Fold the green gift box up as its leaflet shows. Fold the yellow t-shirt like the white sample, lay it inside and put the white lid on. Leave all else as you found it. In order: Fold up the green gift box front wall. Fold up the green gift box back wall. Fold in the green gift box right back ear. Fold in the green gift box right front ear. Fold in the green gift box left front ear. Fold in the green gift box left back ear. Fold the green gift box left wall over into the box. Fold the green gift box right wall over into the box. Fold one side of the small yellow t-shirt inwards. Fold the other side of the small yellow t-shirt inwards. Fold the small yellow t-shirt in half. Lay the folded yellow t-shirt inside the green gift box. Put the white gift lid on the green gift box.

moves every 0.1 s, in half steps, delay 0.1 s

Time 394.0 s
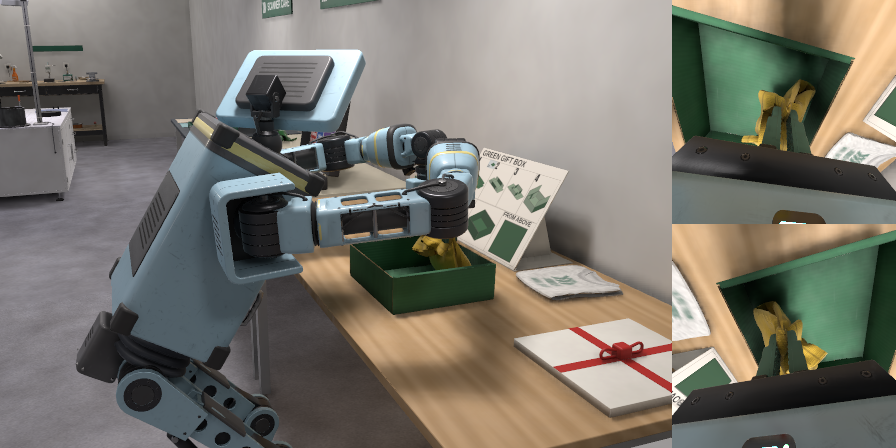C516 R567622626504600505406505467011e549579549 L558620651501600496594500533009e498578701

R483534495 L485536495
R479534491501500497500 L481534494
R475534490 L476534494
R473532491 L473532491
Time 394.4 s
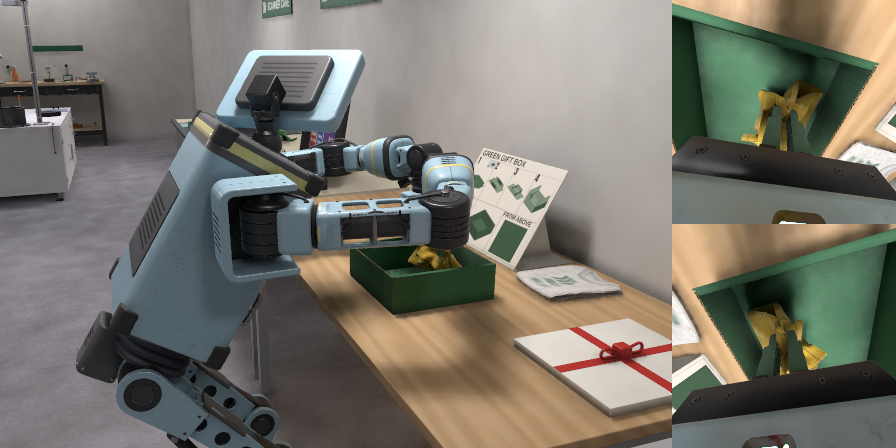C516 R563630624506600506406508467011e550583546 L554628650501600496594500533009e497583704

R473532491499500498500 L472532489
R473532491 L473530491
R476532492501500497500e500510489 L473530491
R476532492e500510487 L473530491e493510511
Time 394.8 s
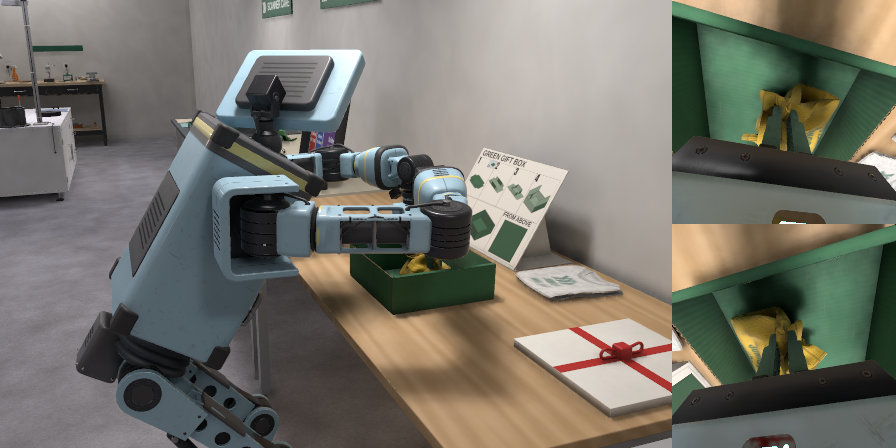C516 R557637622507600506406509467011e550587543 L548635648502600496594500533009e496587707

R476532492e500512487 L473532491
R478534491e499516492 L476532492
R482534492499500498500 L478532493
R485532495501500497500 L483530495
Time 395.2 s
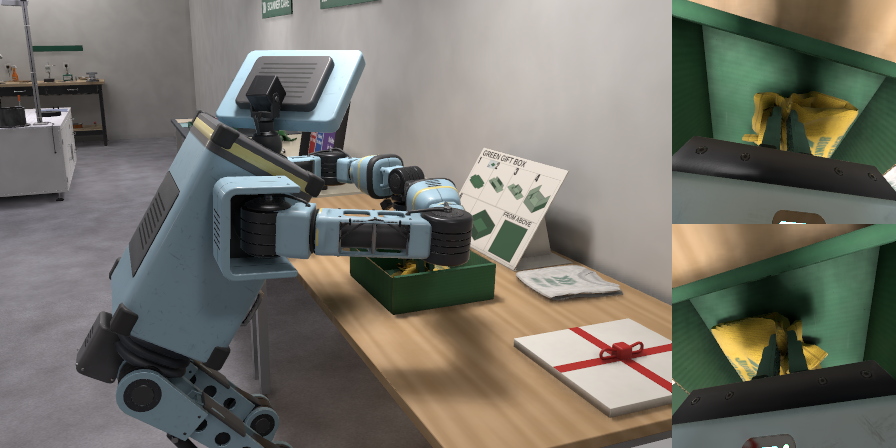C516 R552644621508599507406510467011e550590540 L543642646502600496594500533009e494590709

R488524496 L488524496
R492518496 L492518496
hold
L498504501
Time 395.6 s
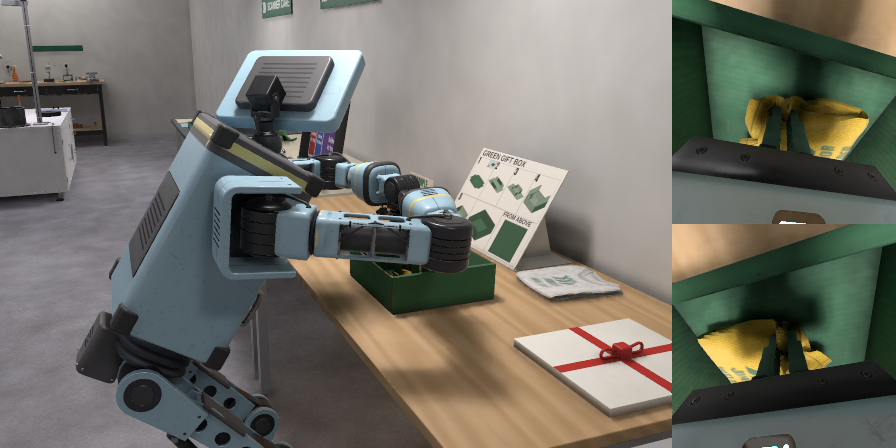C516 R550649620510599508406511467012e549593539 L541646645502600496594500533009e494593709

R500504500
hold
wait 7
R499498498498500505500 L500496500498502505500
R497492499496500508500 L500492500496502508500
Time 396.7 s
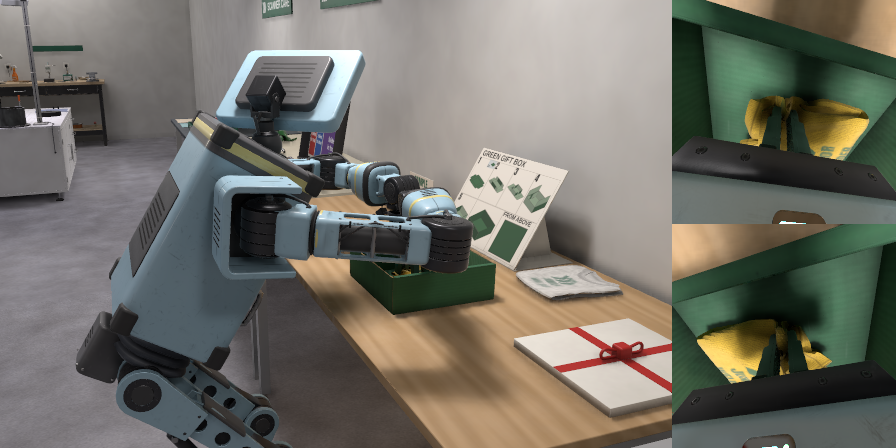C516 R550649620510599508406512467012e549593539 L540646645502600496594500533009e493593710

R497488499494500513500 L497488499498500511500
R496484500493500515500 L496482500497500514500
R496484500494500517500 L496482500494500513500
R495484498494500517500 L495484498494500513500
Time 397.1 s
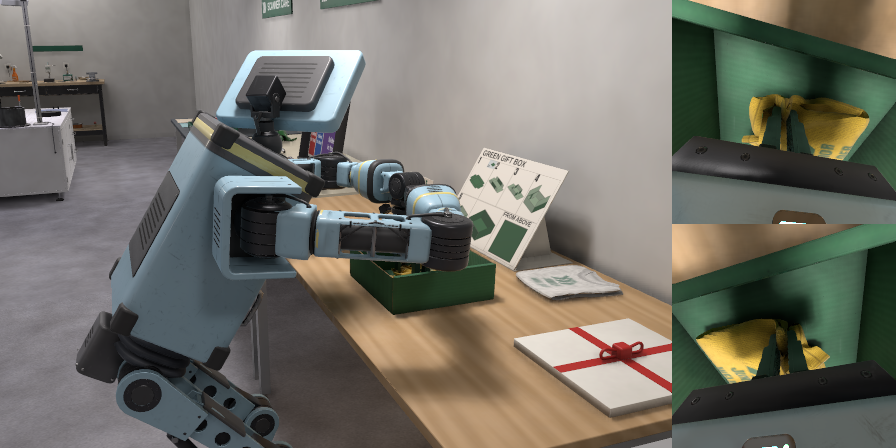C516 R549646620501600504406502467011e550592541 L540644645494600494594508533009e494592708

R495488498494500517500 L494488496497500514500
R493490498494500517500 L495490498497502514500
R493490498494500517500 L495490498495502515500
R495490498494500517500 L493490498494500513500
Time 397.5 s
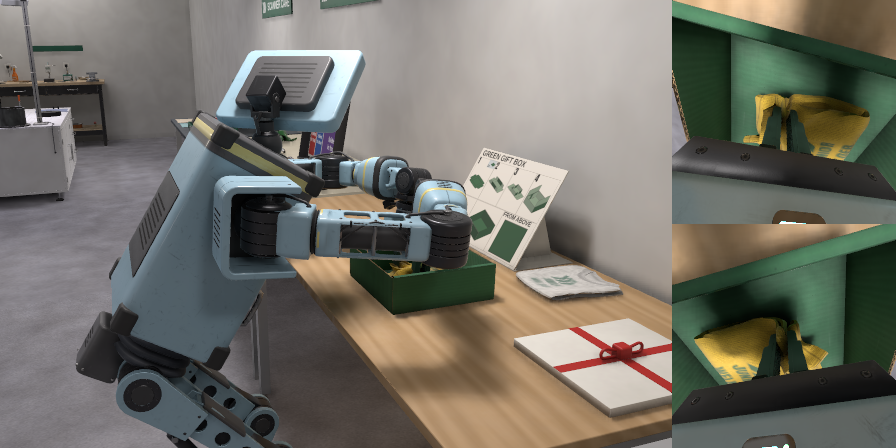C516 R548644619488599499406488467011e550592543 L539641645483598490593519532009e495592707

R495492498495500517500 L495492498496500512500
R493492498497500514500 L495492498498500511500
R496494500497500510500 L496494500497500510500
R497496499496500508500 L498496501
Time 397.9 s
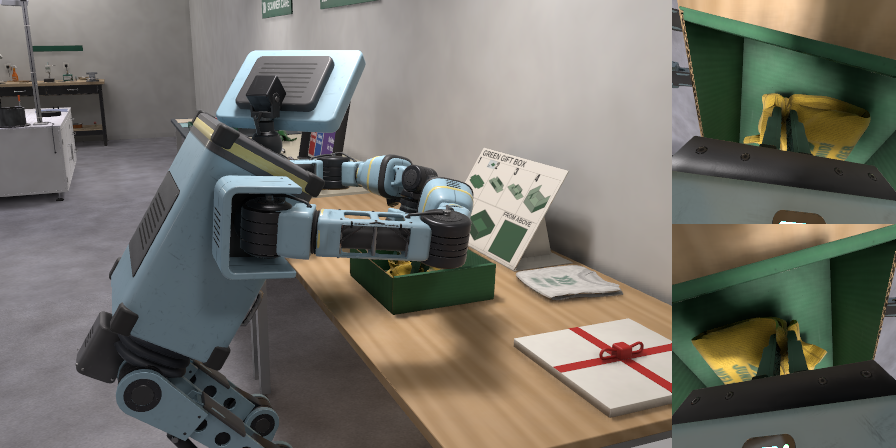C516 R547642619476597496408476468011e550593545 L537639644474596487591529531009e496592705

R500498500498500505500 L498498501499500503500
hold
hold
hold
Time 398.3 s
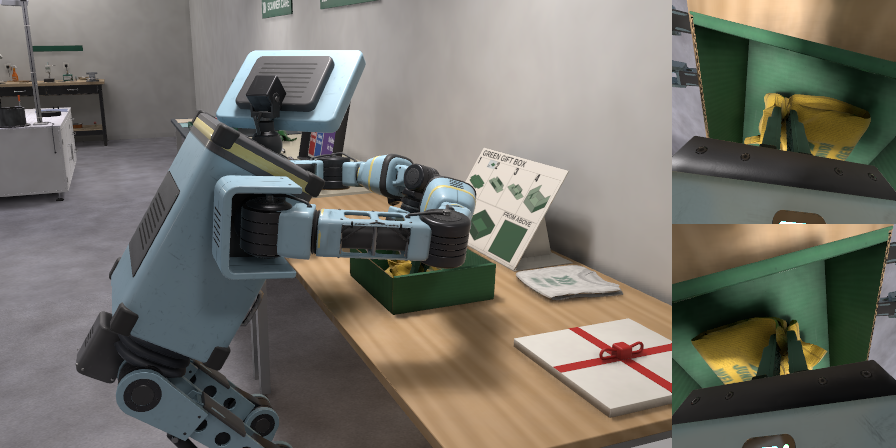C516 R547641619473596494409472468011e549593546 L537638644472595486590531530009e497593705

hold
R503506501 L504506500
R508514504499500503500 L510514503
R515520505 L514520503
R519524506501498502500e499504509 L517522505
R517524506503500497500 L515524505501500497500
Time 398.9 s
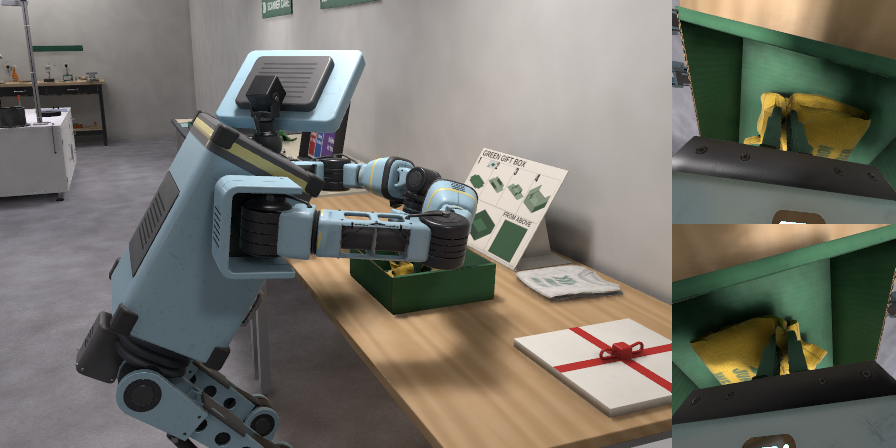C516 R548644620472596494410471468011e549594548 L539641645472595486590531530009e497594704

R515520505504500492500 L515522507502500493500e500500500
R511516502502500489500 L513520506503500490500
R510514503504500488500 L508516504505498490500
R504512500506500487500 L503512501505498490500
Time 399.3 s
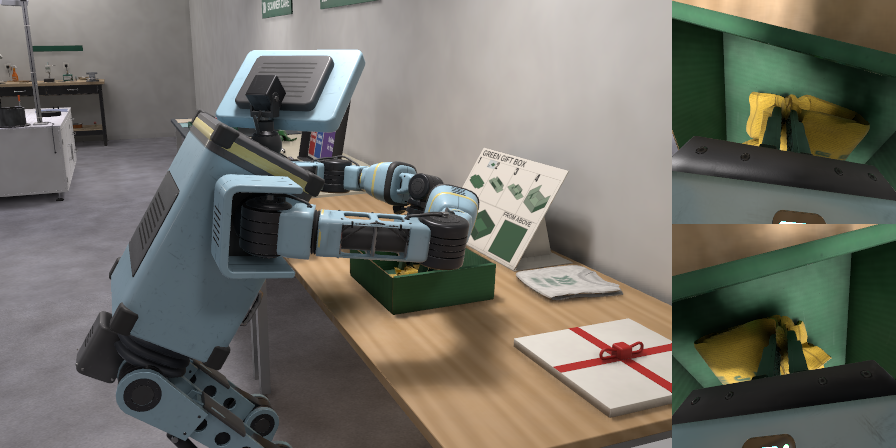C516 R551648621476597496409476467011e549595548 L542645646476596487591527531009e497594703

R502510499505502485500 L500508500504500488500
R501510497503502486500 L500508500504500488500
R501510497503500486500 L500508500505500490500
R501510497503500486500 L498508501505500490500
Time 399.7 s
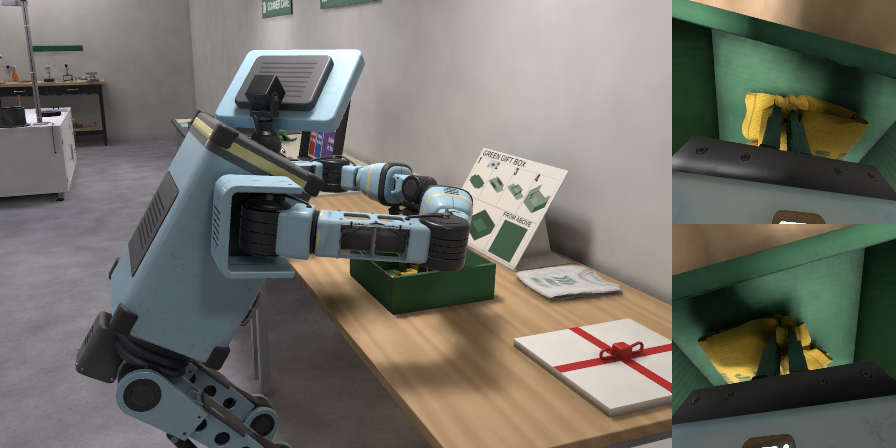C516 R552648621486599500407486467011e549594545 L542646646484598490593518532009e496594706

R499510498503500486500 L498510501504500488500
R499510498503500486500 L498510501504500488500
R499510498503500486500 L497508499505500490500
R500510496504502488500 L497510499505500490500
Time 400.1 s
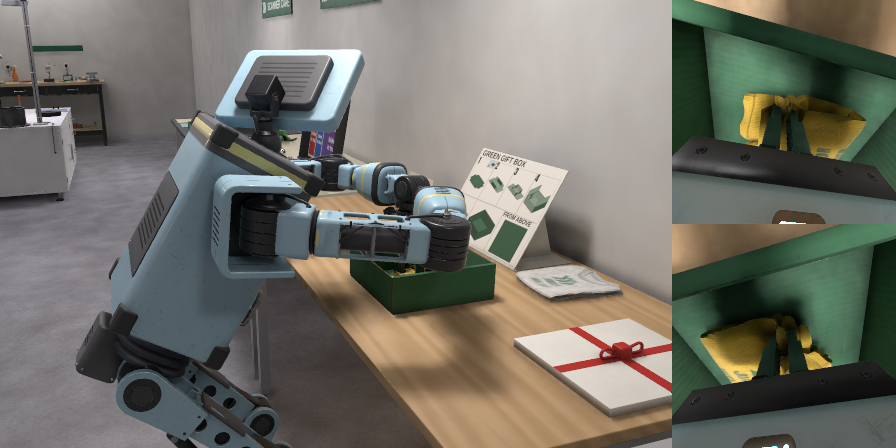C516 R551649621496600503406497467011e549594543 L542646646493600493594509532009e495594708

R500510496505502490500 L498510501504500492500
R499510498501500491500 L498508501504500494500
R501510497500500494500 L500510500502500495500
hold
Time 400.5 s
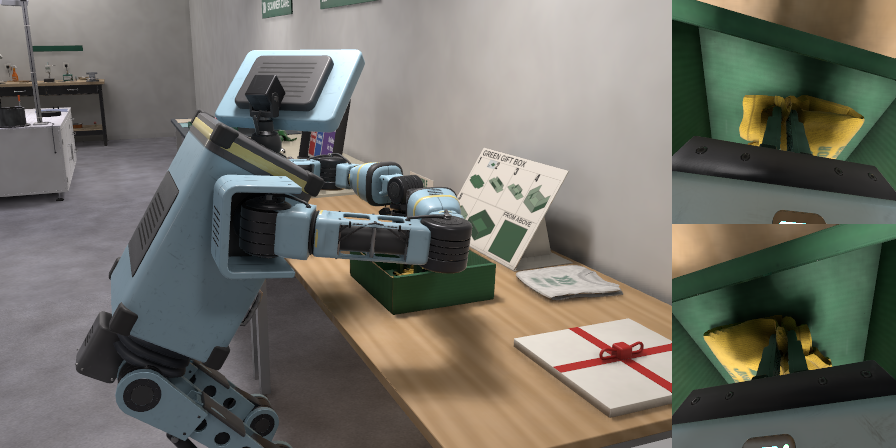C516 R551649621504600506406506467011e549594541 L541646646500600496595502533009e494593709

hold
hold
hold
R499508496 L498508501504500494500
R496508495497500499510 L496506500506498487505
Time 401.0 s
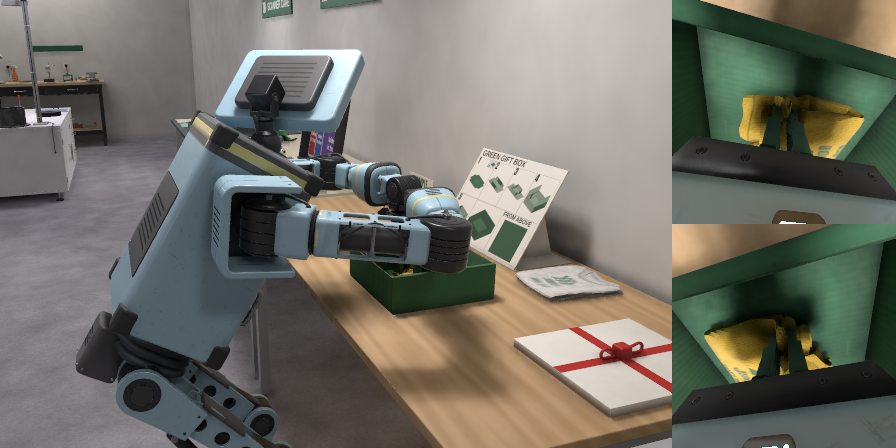C516 R551649621505600506406507467011e549594540 L542647646502600496595500533009e494593709

R496506495499500496506 L493506498506498487500
R494506496500500494507 L493506498507500489505
R492504496502502493500 L493504498504500492500
R492504496500500496507 L492504496500500496506
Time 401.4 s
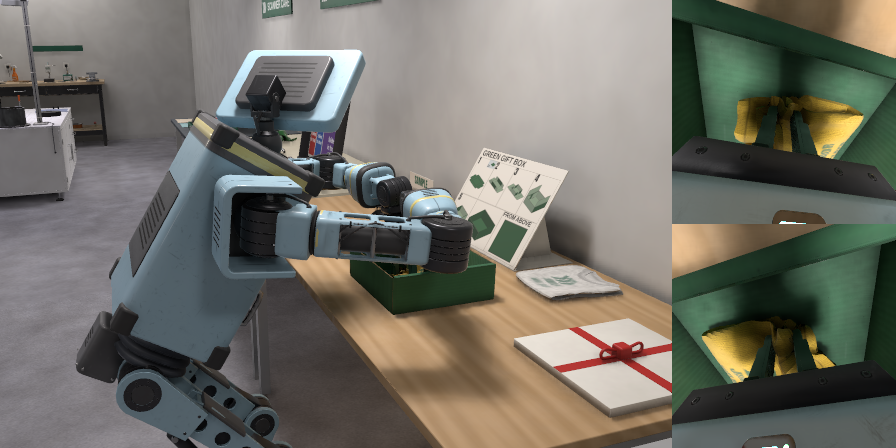C516 R550649620508599506406510467024e549594540 L540647645511599500594489533020e493593711

R492504496 L492506496
R492504496500500500506 L493504498502500499506
R490506497 L493504498
R490504497500500500508 L495502498500500500506
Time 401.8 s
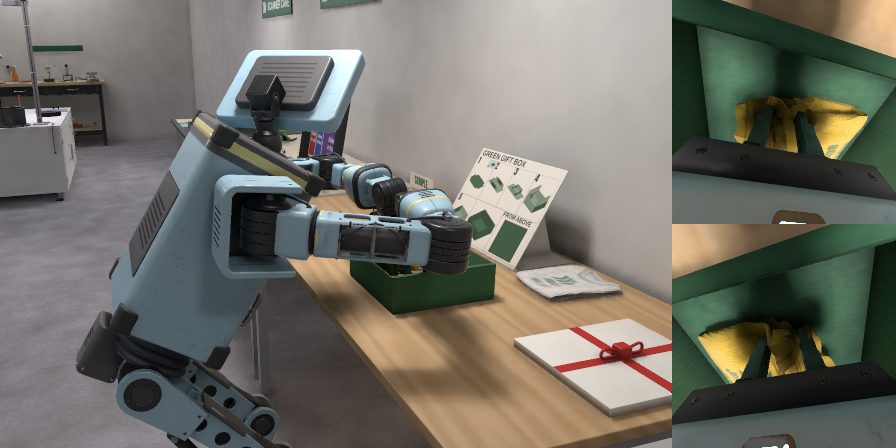C516 R548650619510599507406512468037e549594539 L539648645513599501594487533032e492593711

R490504497 L495504498
R492506496498500501507 L493504498500500500506
R492506496 L493504498
R490506497500500500507 L495502498500500500506
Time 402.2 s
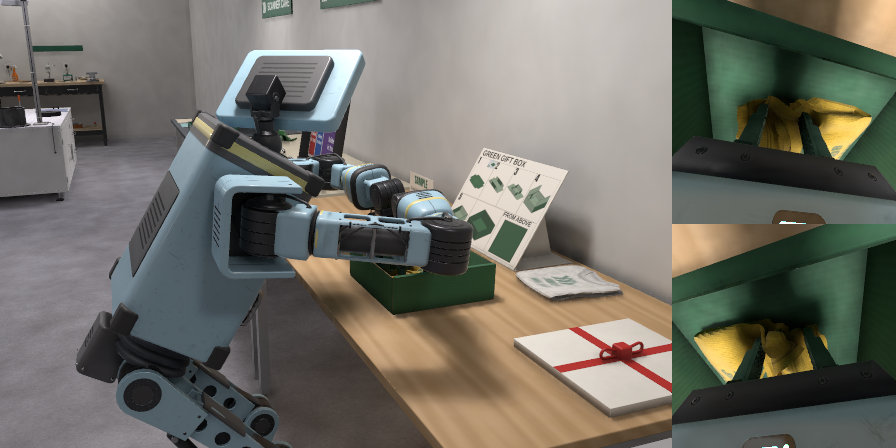C516 R547650619510599507406512468052e549594539 L537648644513599501594487533044e492593711

R490504497501500497500 L495502498
R492506496501500497507 L493504498501500497506
R492506496501500497500 L493504498502500495500
R492506496500500496507 L495502498502500495506
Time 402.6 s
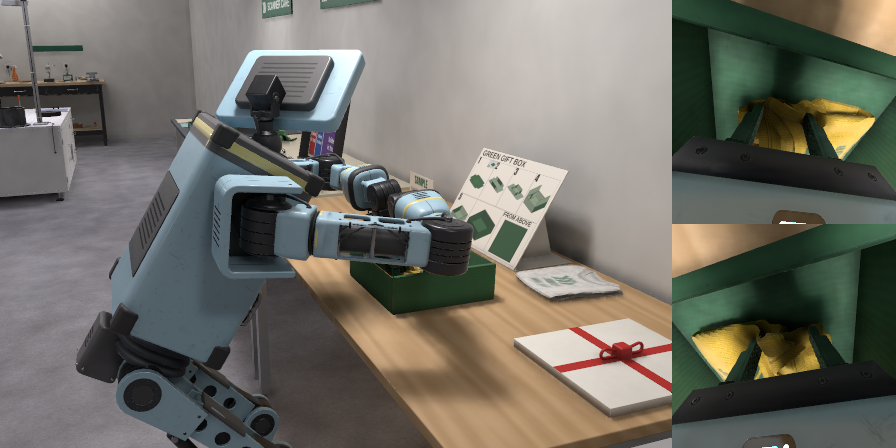C516 R545650618512599508406514468065e549594538 L536648644515599501593485533056e492594712

R494506496
L498504501
R497508499
L500504500
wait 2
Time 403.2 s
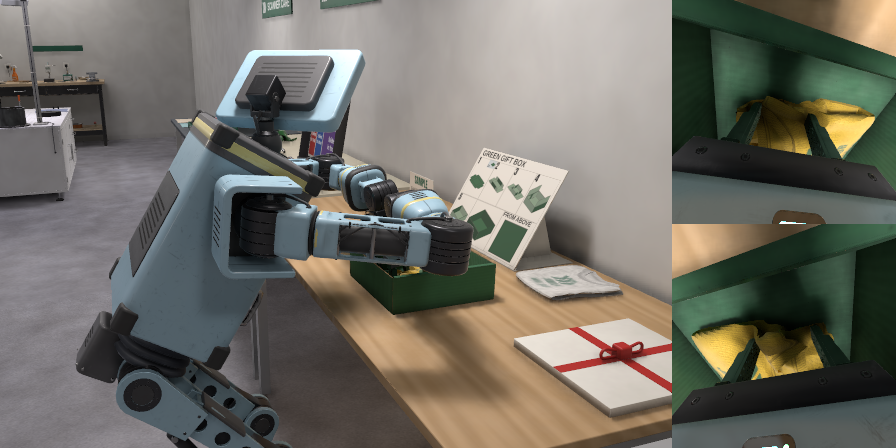C516 R544649618513599508406515468071e549594538 L536648644517599502593484533061e492594712

R497496499 L500494500
R497484499 L500480500
R500470500 L501466502
R502456499500500500500 L501456504499500503500
R504452500500500504500 L502454506496500508500
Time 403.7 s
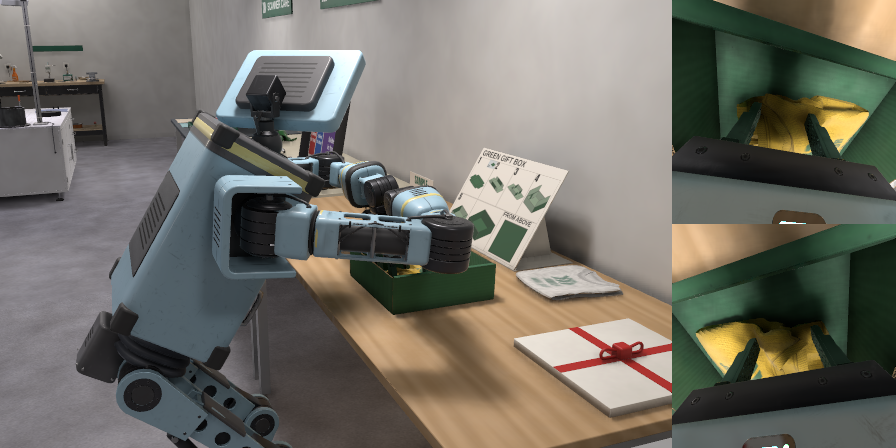C516 R544646618513599508406515468072e549592538 L535644644517599502593484533062e492592712

R506456500497500510500 L503456509495500510500
R508460499496500512500 L504460511496500512500
R508464499496498512500 L504464511496500512500
R506472500497498510500 L503472508496500508500
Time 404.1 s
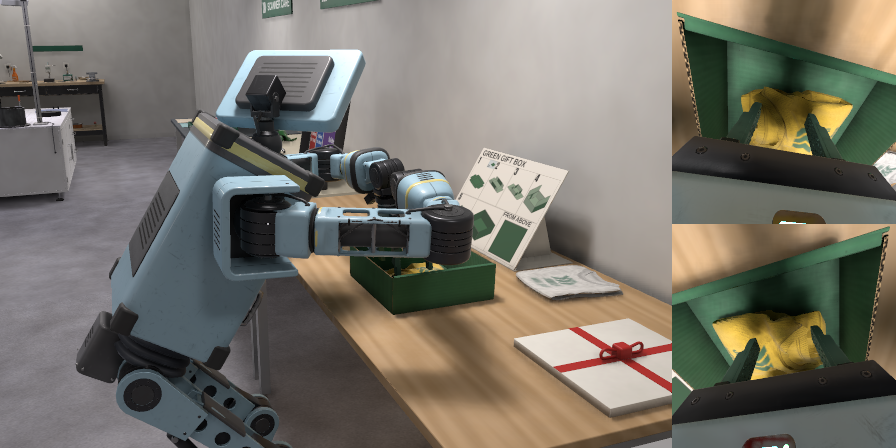C516 R545636618507600506406509468072e550588538 L536634646509600499594491533062e492587712

R504480499498500505500 L502480506498500505500
hold
R501498502
L500500500
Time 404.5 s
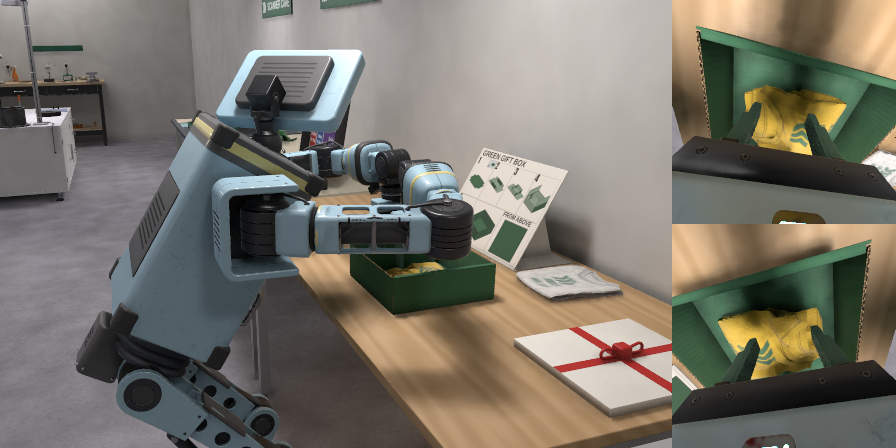C516 R546631618503600505406504467072e550586539 L536630647505600497594496533062e492586713

R500500500
hold
hold
R507506502501500502518 L506508498498500501528
R512514504 L511516496
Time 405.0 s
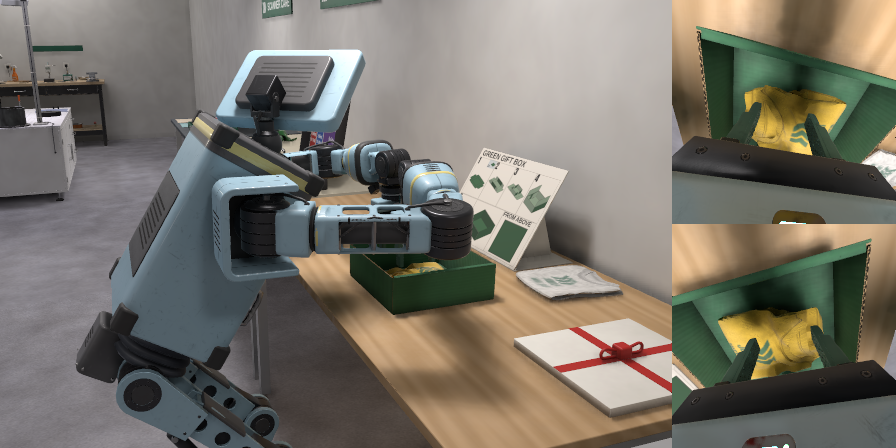C516 R546631618503600505406504467072e550586539 L536630647505600498594496533062e492586713

R517522506501500502500 L517524494499500503500
R522526509501500504500 L518528491499500503500
R522530509e500510504 L518532491e508510488
R518532508501500502500 L516532492498500501500
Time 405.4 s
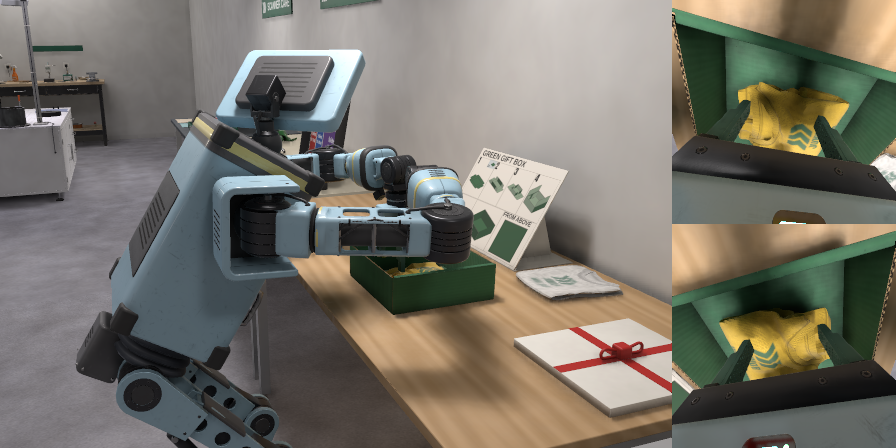C516 R550636619500600505406502467090e550589540 L540635646503600496594498533090e493588710

R513532506501500502500 L511532496498500501500
R507534502 L506536498
R504534500 L502534499
R502532499 L500530500
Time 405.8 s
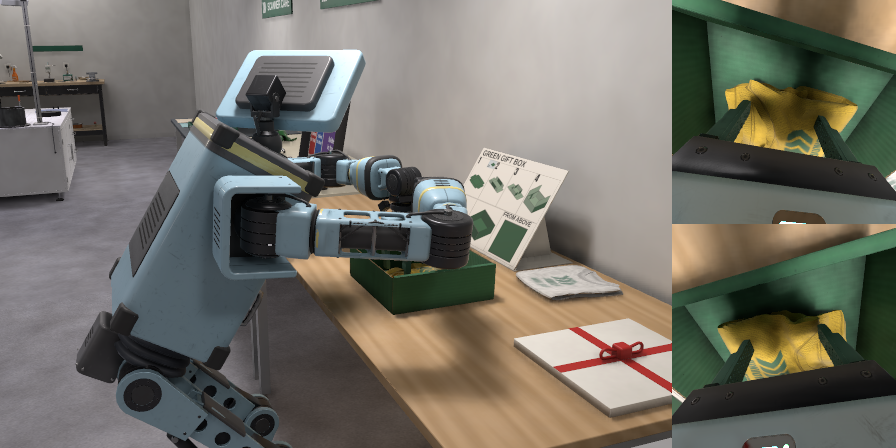C516 R553643620499600505406501467090e550592541 L542642645502600495594499533090e494592709

R500524500 L502524499
R500516500 L500518500
R500508500
R500504500
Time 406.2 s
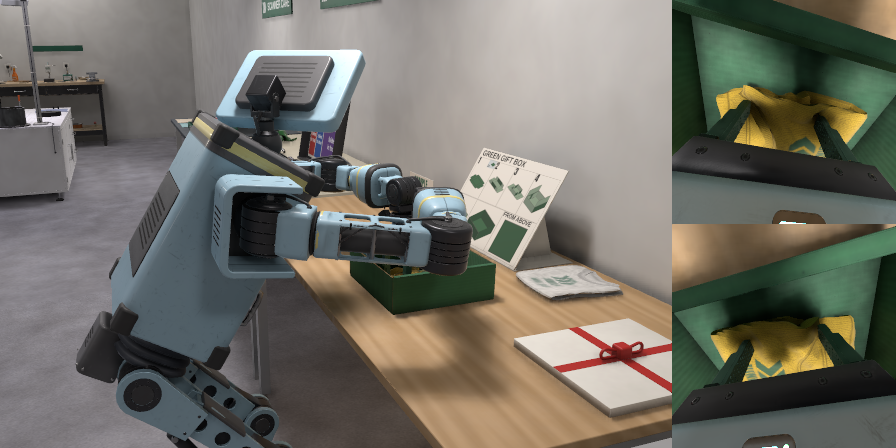C516 R553648620499600505406501467090e549595540 L542648644502600495594499533090e494595708

hold
L500502500
hold
R500502500
R500504500 L500504500
hold
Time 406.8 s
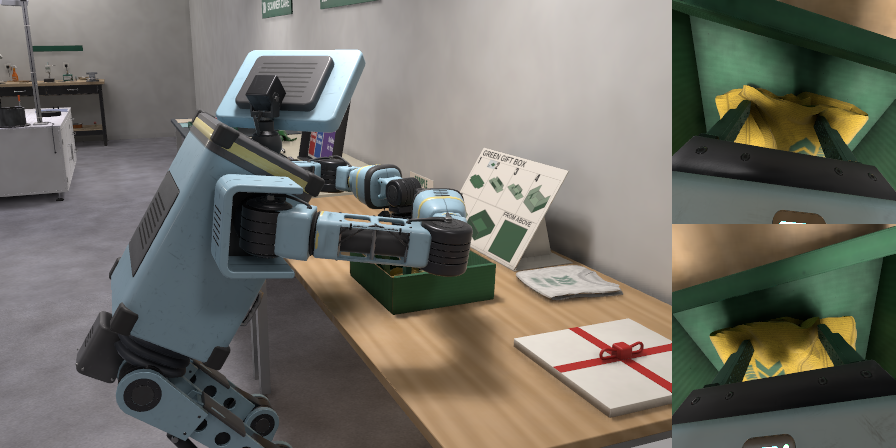C516 R553649620499600506406501467090e549595540 L542648644503600495594499533090e494595709

R500504500 L500504500
R500504500
R500506500 L500504500
R503504501 L503504501
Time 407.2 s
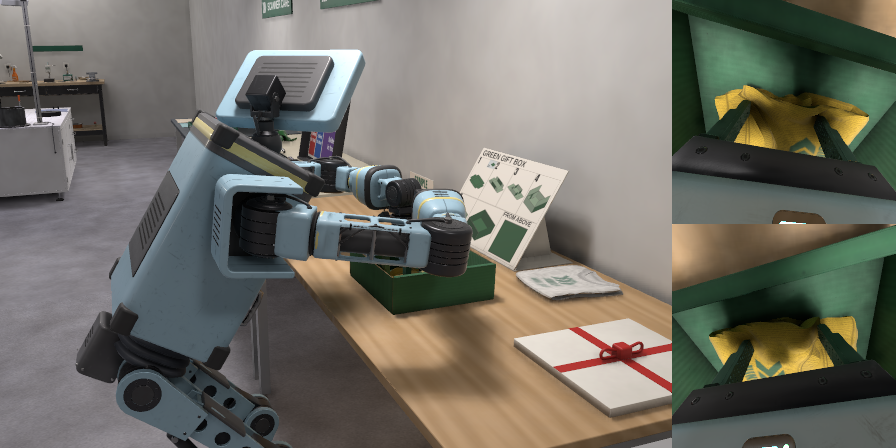C516 R553649620499600506406501467090e549595540 L542648644503600495594499533090e494595709

R504504500500500500504 L504504500500500500504
R504504500 L504504500
R505506502498500501505 L505504502500500500505
R505504502 L505504502
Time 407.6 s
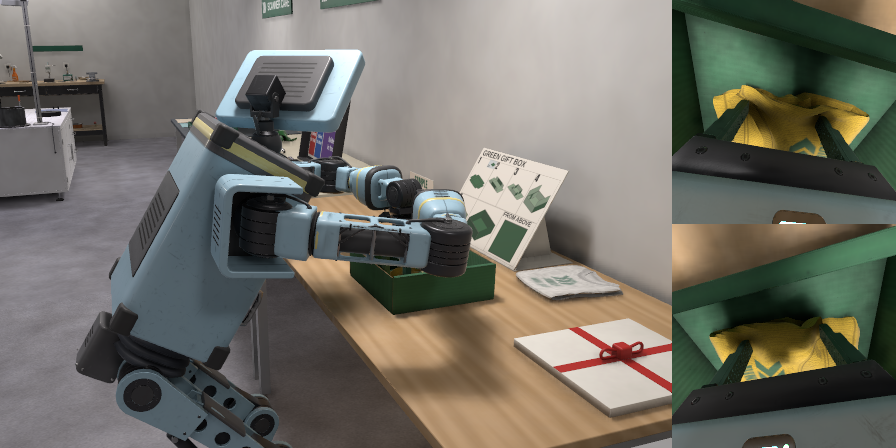C516 R553649620499600506406501467097e549595541 L543649645503600495594499533098e494595708

R505504502500500500505 L505504502501500502504
R507504502 L507504502
R507506502500502500504 L507504502500500500504
L505506502
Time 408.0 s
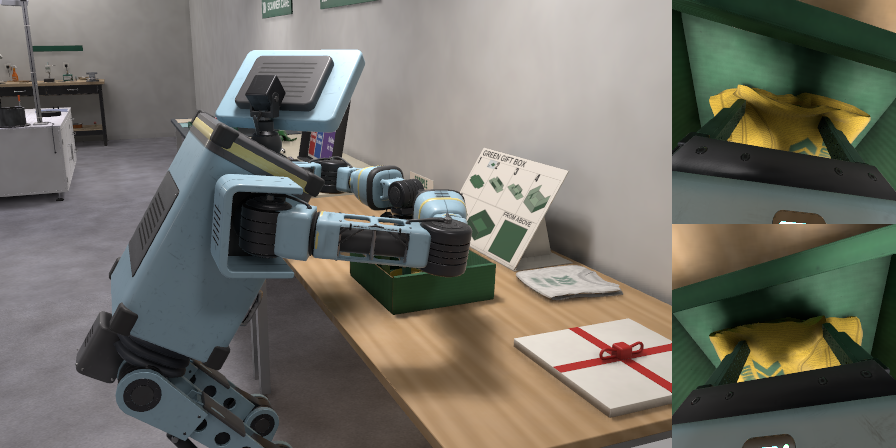C516 R554650621499600506406501467102e549596541 L544649645502600496594500533102e494596708

R504504500500500500503 L505506502500500500503
R504504500
R504506500 L503504501
hold
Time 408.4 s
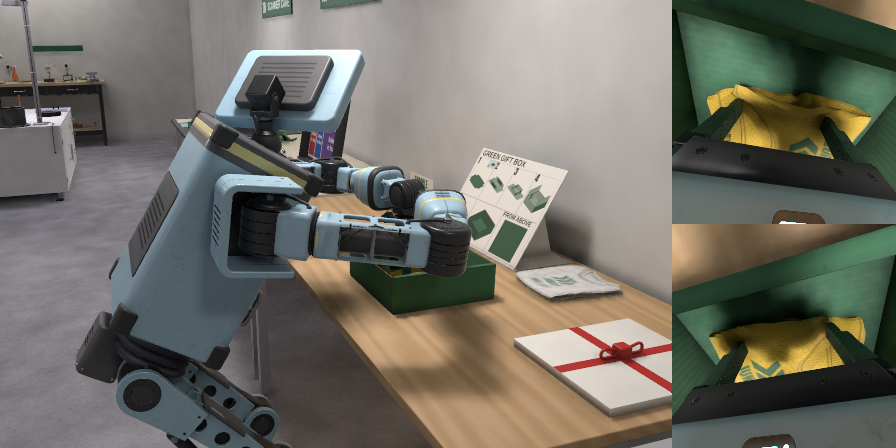C516 R555650621499600506405501467109e549596541 L544649645502600495595499533108e495596707

hold
R502492499 L503488501
R502476499 L503470501
R501458502 L503452501
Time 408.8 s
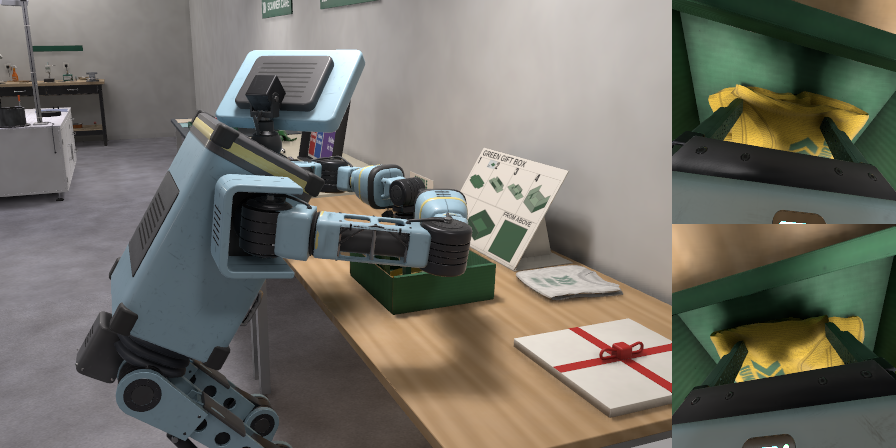C516 R555649621499600506405501467109e549595541 L544647645502600496595499533109e495595707

R498446501 L500440500
R497444499 L499434503
R502444499 L500436506500500500491
R505446496 L501442515
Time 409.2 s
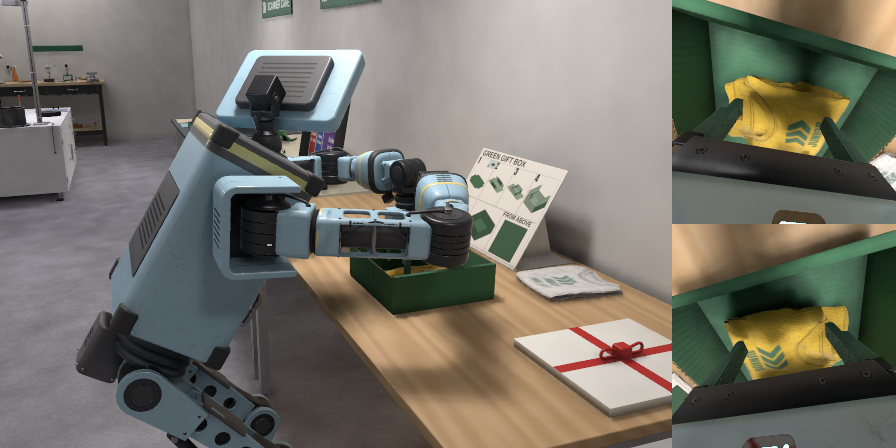C516 R555637621499600506405501467109e550591541 L544634645502600496595499533109e495589708

R508450493498500501491 L501450525e490470514
R512454487500500500500e501470491 L502456535499500498500e484472521
R517456483 L502462546
R524460474 L502466552499500498500
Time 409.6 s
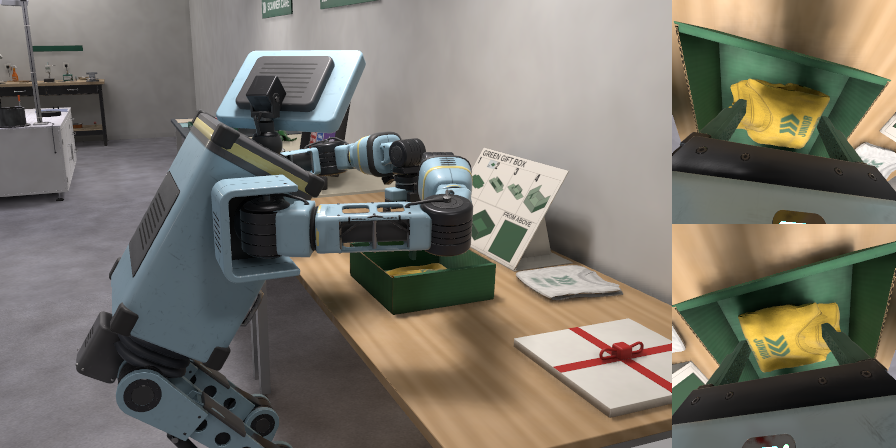C516 R557626619499600506405501467100e550585541 L545623652503600495595499533100e493583710

R529466470501500497500 L504470558
R531468469 L503472561499500498500
R533468469 L501472561
R532468467502500499500 L503472559501500497500
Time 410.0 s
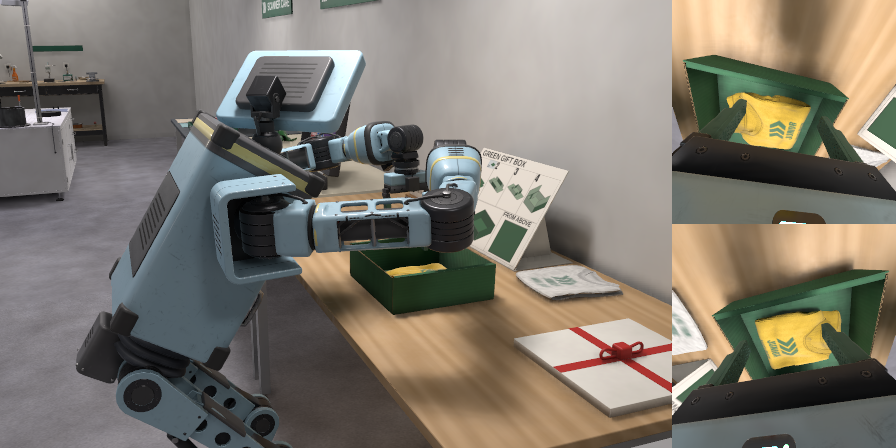C516 R564618612500600507405503467100e549581535 L546616665505600495594497533100e488580717

R532468467501502497500 L503472559501500497500
R531470469 L501474555501500497500e476486522
R526474473 L501478549499500498500e479488518
R520482480502500499500 L501482538499500498500e482492515
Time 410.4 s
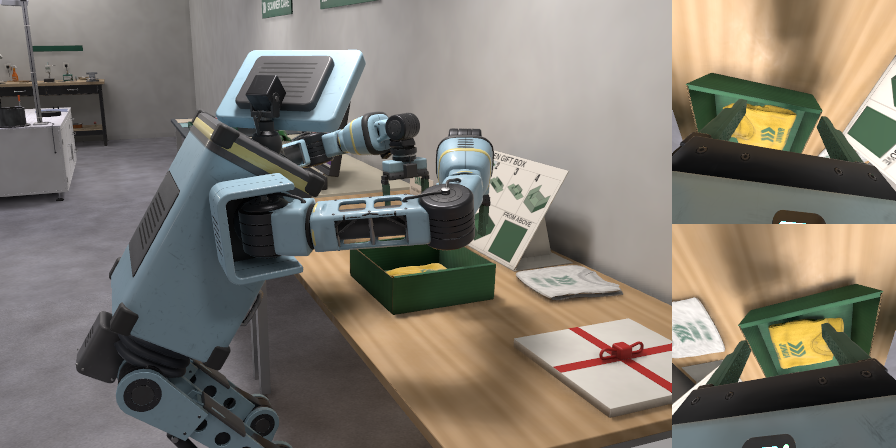C516 R571611605501600507405504468100e549578531 L546610677507600495594495532100e483578722

R516488486 L502488527e490492508
R509492490 L501492515
R501496497499500498500 L501498504
hold
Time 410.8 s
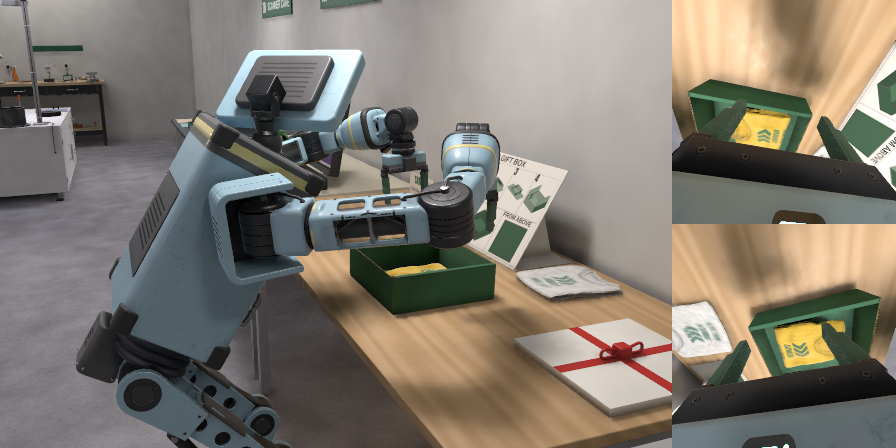C516 R573609602502600508405504468100e548577529 L546608682507600495595495532100e480576724

hold
hold
B500498500
B501495500
B501491500
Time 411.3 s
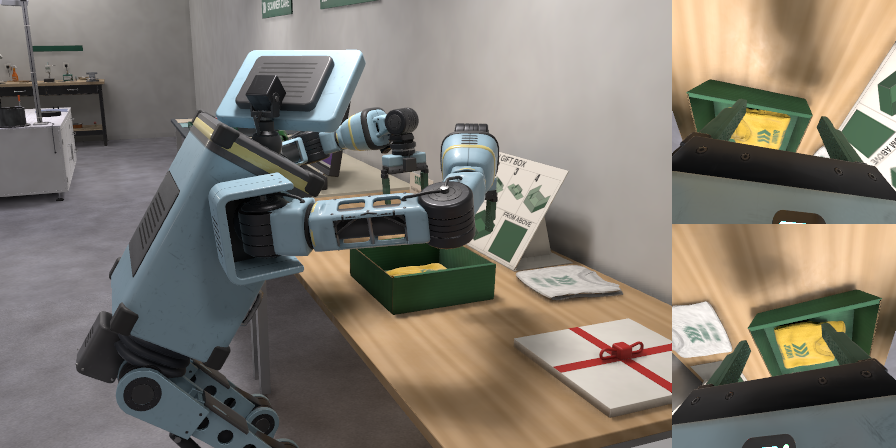C516 R573609602502600508405505468100e548577528 L546608682507600495594495532100e480576724

B502487500
B502484500
B503481500
B503477500
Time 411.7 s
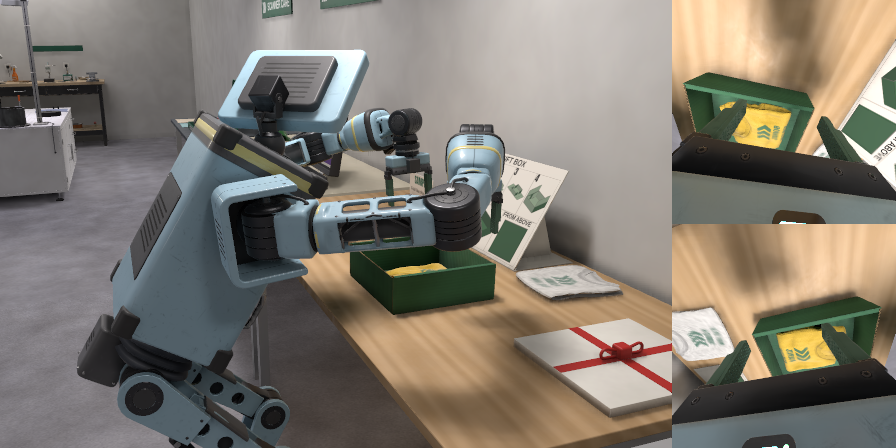C516 R576609597502600508405505468100e551577524 L549608677507600495594495532100e483576719

B504474500
B504472500
B504470500
B504467500
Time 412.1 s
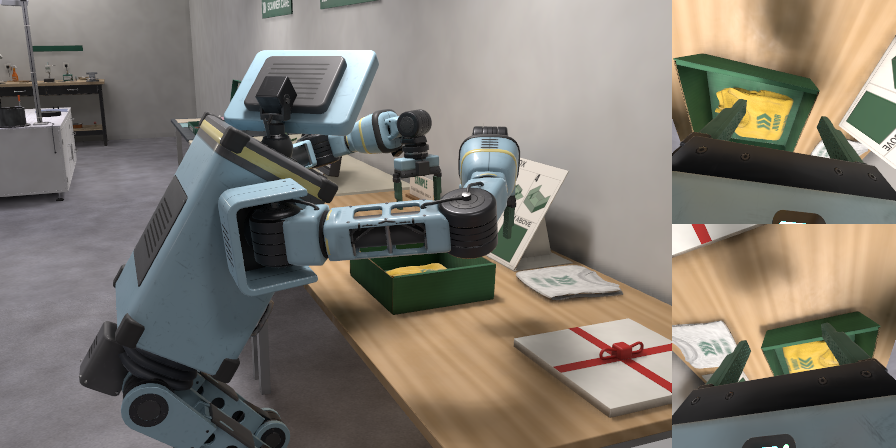C516 R581609587502600508405505468100e556577514 L554608667507600495594495532100e488576709

B505465499
B505464499
B505464500
B505463500
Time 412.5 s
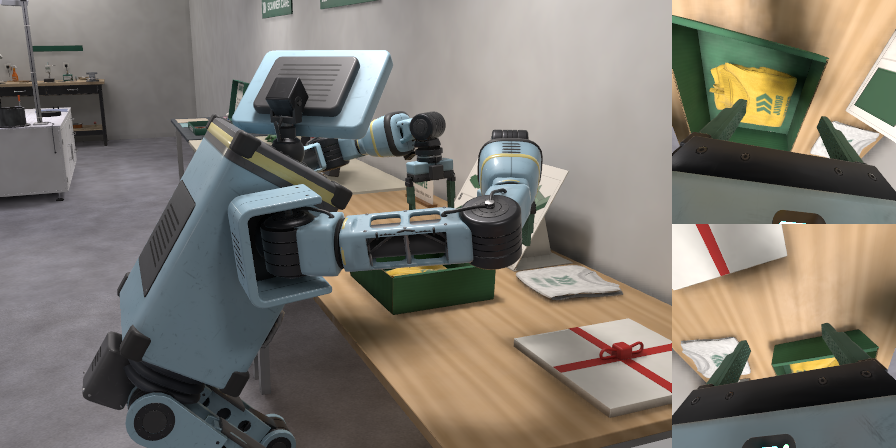C516 R588609573502600508405505468100e562577500 L561608653507600495595495532100e495576696

B506462500
B506462500
B505462500
B505463500
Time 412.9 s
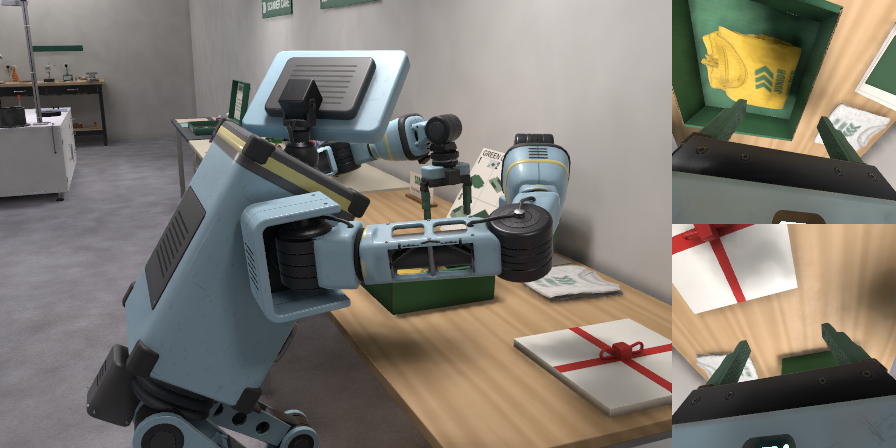C516 R595609558502600508405505468100e570577485 L569608638507600495595495532100e503576681

B505464500
B505465500
B504467500
B504470499
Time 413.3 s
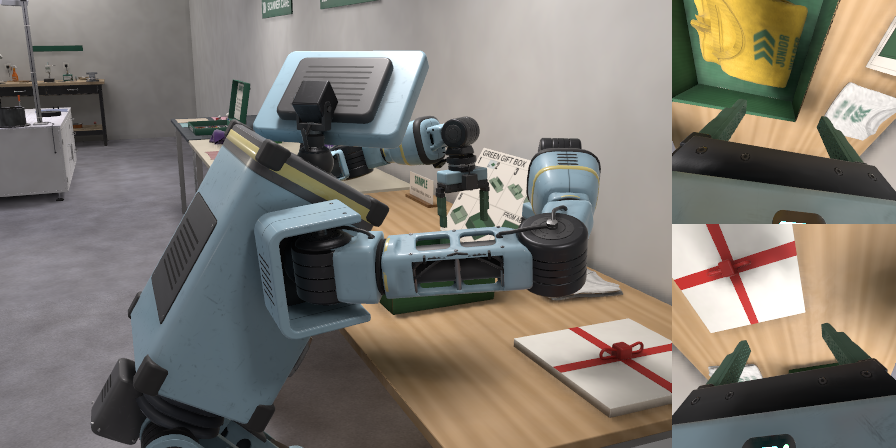C516 R604609542502600508405505468100e579577467 L577608622507600495595495532100e511576663

B504472499
B504475500
B503477500
B503480500
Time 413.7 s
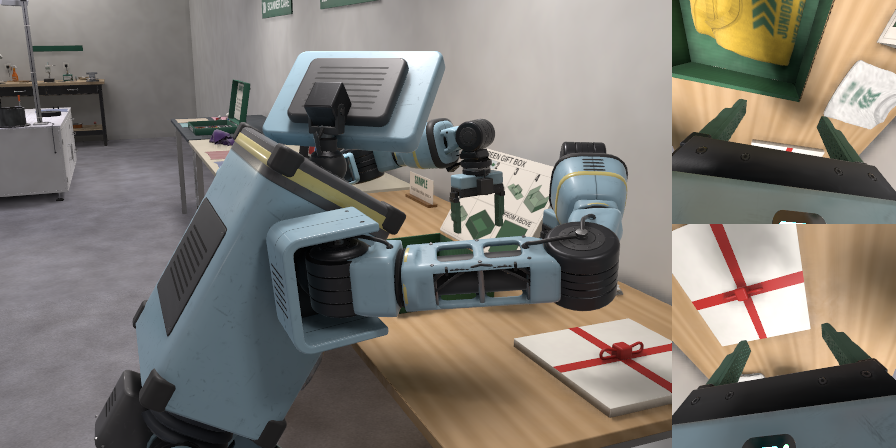C516 R609609532502600508405505468100e583577459 L582608612507600495595495532100e516576655

B502484500
B502488500
B501491500
B501494500
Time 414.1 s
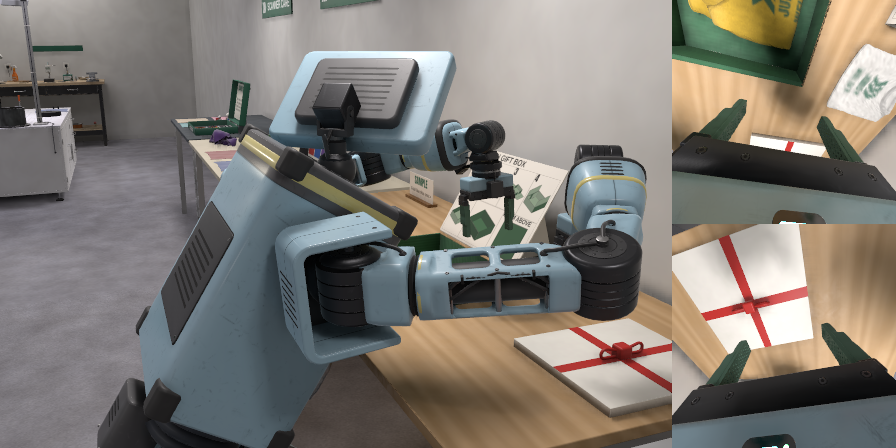C516 R612609525502600508405505469100e587577451 L586608605507600495595495532100e520576647

hold
hold
B500499500
B500498500
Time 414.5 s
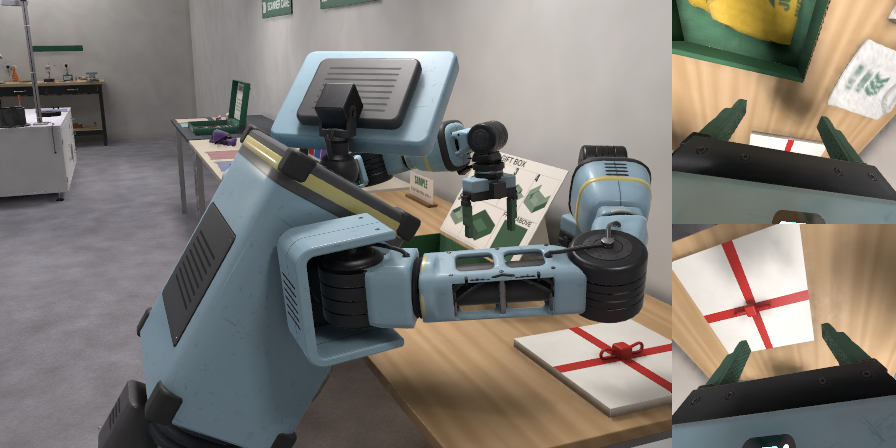C516 R613609525502600508405505469100e587577451 L586608604507600495595495532100e520576647

B500496500
B501495500
B501495500
B501494500
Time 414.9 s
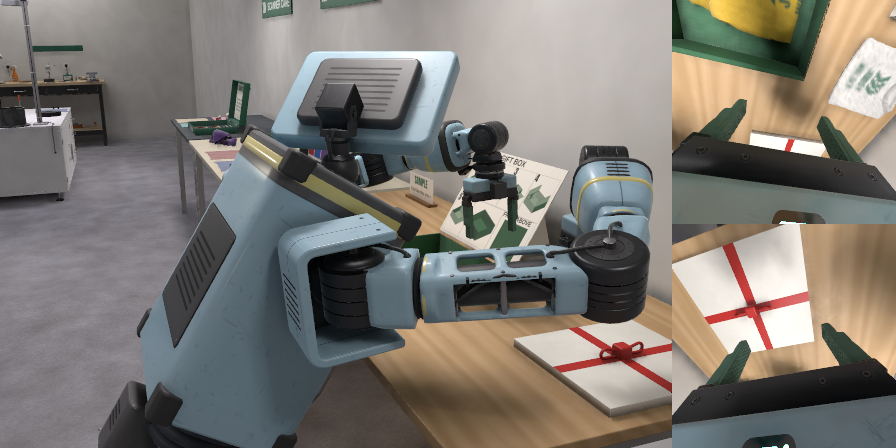C516 R613609523502600508405505468100e588577449 L587608603507600495595495532100e521576645

B501494500
B501493500
B501492500
B501491500
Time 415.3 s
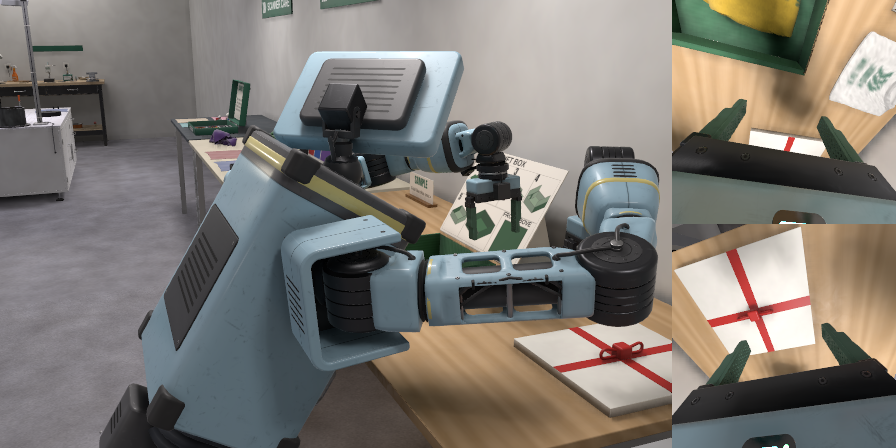C516 R614609521502600508405505469100e589577447 L588608601507600495595495532100e522576643

B501491500
B501491500
B501490500
B502490500
